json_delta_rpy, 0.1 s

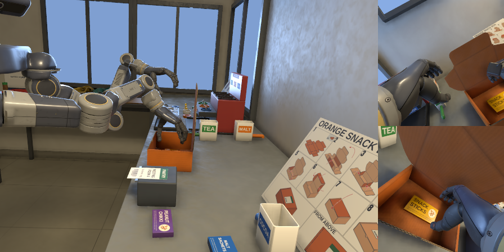R 563 219 874, 0 0 -100, 100 -5 0, 74, tips 15 2 124, 21 91 125, 4 91 125, -12 92 122, -27 91 109. L 536 425 1050, 51 -29 -81, -82 13 -56, 62, tips 15 -8 125, 21 -86 126, 4 -86 126, -12 -86 121, -27 -88 109. Base. Camera 569 -824 1204, 6 97 -25, 100 -4 6

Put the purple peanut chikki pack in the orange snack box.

{"right": {"position": {"x": -2.6, "y": -19.8, "z": 6.9}, "rotation": {"roll": 0.1, "pitch": 0.1, "yaw": 0.3}}}
